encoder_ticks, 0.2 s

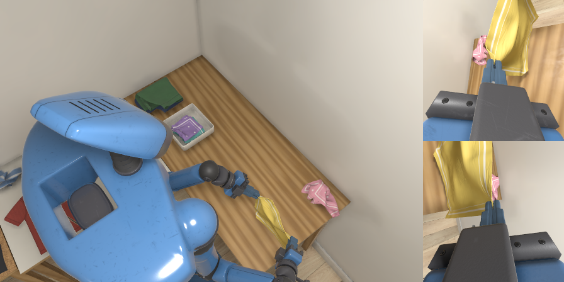R joints 62 -3 134 68 -113 -125, 376 -362 1077, 72 46 -52, 59 -1 81, 2. L joints -49 1 134 0 -82 -57, 389 -140 1079, 53 -60 -60, -74 3 -67, 2. Torso joints 711. Base. Camera -26 -515 2378, 28 44 -85, 80 -60 -5
2748,2018,3570,2820,766,622,2,1490,2059,3577,2046,1111,1397,2,711,0,0,2048

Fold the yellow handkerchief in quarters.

2748,2017,3570,2820,766,621,0,1490,2059,3577,2046,1111,1397,5,711,0,0,2048
